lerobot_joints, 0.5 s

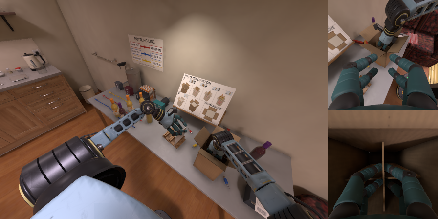R joints 55 -3 -73 49 -142 72 -33, 566 5 194, 25 -5 -97, -8 -100 3, 0, tips 19 -6 130, 19 6 130, -19 6 130, -19 -6 130. L joints -3 44 2 117 -95 67 -136, 464 199 379, 39 -72 -57, -88 -47 1, 24, tips 19 20 131, 19 -20 131, -19 -20 131, -19 20 131. Torso joints 920. Base. Head 38 42. Camera 120 53 847, 58 46 -67, 61 -79 0
{"right_j1.pos": 55.1, "right_j2.pos": -2.7, "right_j3.pos": -72.8, "right_j4.pos": 48.6, "right_j5.pos": -141.6, "right_j6.pos": 72.5, "right_j7.pos": -33.1, "right_grip.pos": 0, "right_thumb_x.pos": 18.6, "right_thumb_y.pos": -6.0, "right_thumb_z.pos": 130.4, "right_index_x.pos": 18.6, "right_index_y.pos": 6.2, "right_index_z.pos": 130.1, "right_middle_x.pos": -18.6, "right_middle_y.pos": 6.4, "right_middle_z.pos": 130.2, "right_ring_x.pos": -18.6, "right_ring_y.pos": -5.8, "right_ring_z.pos": 130.1, "left_j1.pos": -2.8, "left_j2.pos": 44.3, "left_j3.pos": 2.3, "left_j4.pos": 117.0, "left_j5.pos": -94.5, "left_j6.pos": 67.2, "left_j7.pos": -135.7, "left_grip.pos": 21, "left_thumb_x.pos": 18.7, "left_thumb_y.pos": 20.4, "left_thumb_z.pos": 131.1, "left_index_x.pos": 18.6, "left_index_y.pos": -19.6, "left_index_z.pos": 130.7, "left_middle_x.pos": -18.6, "left_middle_y.pos": -20.1, "left_middle_z.pos": 131.0, "left_ring_x.pos": -18.6, "left_ring_y.pos": 19.7, "left_ring_z.pos": 131.0, "t1.pos": 919.8, "forward.pos": 0.0, "left.pos": 0.0, "turn_left.pos": 0.0, "pan.pos": 37.9, "tilt.pos": 42.0}

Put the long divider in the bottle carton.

{"right_j1.pos": 54.8, "right_j2.pos": -2.9, "right_j3.pos": -73.2, "right_j4.pos": 47.7, "right_j5.pos": -141.4, "right_j6.pos": 71.3, "right_j7.pos": -34.4, "right_grip.pos": 0, "right_thumb_x.pos": 18.6, "right_thumb_y.pos": 15.2, "right_thumb_z.pos": 118.2, "right_index_x.pos": 18.6, "right_index_y.pos": -30.5, "right_index_z.pos": 99.3, "right_middle_x.pos": -18.6, "right_middle_y.pos": -29.4, "right_middle_z.pos": 100.4, "right_ring_x.pos": -18.6, "right_ring_y.pos": 28.3, "right_ring_z.pos": 103.1, "left_j1.pos": -2.8, "left_j2.pos": 44.3, "left_j3.pos": 2.3, "left_j4.pos": 117.0, "left_j5.pos": -94.5, "left_j6.pos": 67.3, "left_j7.pos": -135.7, "left_grip.pos": 21, "left_thumb_x.pos": 18.7, "left_thumb_y.pos": 20.4, "left_thumb_z.pos": 131.1, "left_index_x.pos": 18.6, "left_index_y.pos": -19.7, "left_index_z.pos": 130.6, "left_middle_x.pos": -18.6, "left_middle_y.pos": -20.5, "left_middle_z.pos": 130.9, "left_ring_x.pos": -18.6, "left_ring_y.pos": 19.8, "left_ring_z.pos": 131.0, "t1.pos": 919.8, "forward.pos": 0.2, "left.pos": 0.2, "turn_left.pos": 0.0, "pan.pos": 37.9, "tilt.pos": 42.0}
